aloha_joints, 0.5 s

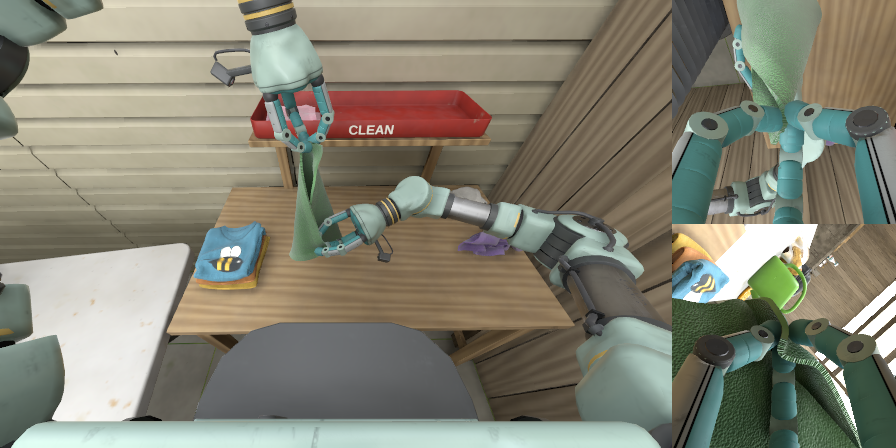R joints 69 37 -82 103 -55 57 74, 397 33 238, -35 89 -30, -34 18 92, 4, tips 0 -9 148, 10 7 148, -9 5 147. L joints 122 24 -91 92 -93 112 59, 451 47 451, -1 -18 -98, 91 41 -8, 0, tips 0 8 142, 3 -6 141, -8 2 141. Torso joints 368. Base. Head 0 48. Camera 105 -1 640, 67 0 -75, 0 -100 0
[2.136, 0.411, -1.580, 1.598, -1.617, 1.949, 1.037, 0.00, 0.000, 0.008, 0.142, 0.003, -0.006, 0.141, -0.008, 0.002, 0.141, 1.209, 0.652, -1.437, 1.796, -0.952, 0.991, 1.300, 0.03, 0.000, -0.009, 0.148, 0.010, 0.007, 0.148, -0.009, 0.005, 0.147, 0.368, 0.000, 0.000, 0.000, 0.000, 0.838]

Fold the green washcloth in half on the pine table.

[2.136, 0.411, -1.580, 1.598, -1.617, 1.949, 1.037, 0.20, 0.000, -0.015, 0.126, -0.023, 0.013, 0.114, 0.022, 0.012, 0.115, 1.209, 0.652, -1.437, 1.796, -0.952, 0.991, 1.300, 0.00, 0.000, 0.000, 0.144, 0.002, 0.002, 0.143, 0.003, -0.002, 0.144, 0.368, 0.000, 0.000, 0.000, 0.001, 0.838]
